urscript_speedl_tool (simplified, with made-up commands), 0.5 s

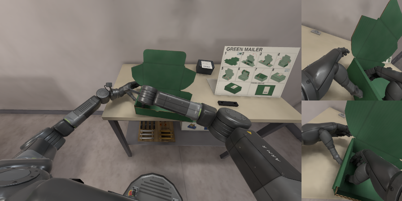R -42 485 423, -22 97 7, 27 0 96, 44, tips 13 17 124, 21 77 126, 4 76 125, -12 76 121, -27 78 109. L -68 454 500, 93 34 -11, -18 16 -97, 96, tips 14 27 115, 21 -120 116, 3 -120 117, -12 -120 113, -28 -117 92. Base. Head 13 45. Camera 1386, -1 73 68, 100 1 0

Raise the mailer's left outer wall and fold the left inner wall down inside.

right: speedl(in_tool([0.035, 0.002, 0.005, -0.03, -0.01, 0.07]), a=5)
right: rq_move(143)
right: set_thumb([0.005, 0.001, 0.000])
right: set_index([0.000, -0.001, -0.002])
right: set_middle([0.000, 0.000, 0.000])
right: set_ring([0.000, 0.002, -0.001])
right: set_little([0.000, 0.000, 0.000])
left: speedl(in_tool([0.002, -0.004, 0.005, -0.06, 0.02, 0.04]), a=5)
left: rq_move(0)
left: set_thumb([0.005, -0.002, 0.000])
left: set_index([0.000, 0.000, 0.000])
left: set_middle([0.000, 0.000, 0.000])
left: set_ring([0.000, 0.000, 0.000])
left: set_little([0.000, 0.000, 0.000])
set_base([0.000, 0.000, 0.000])
set_head([0.00, 0.00])
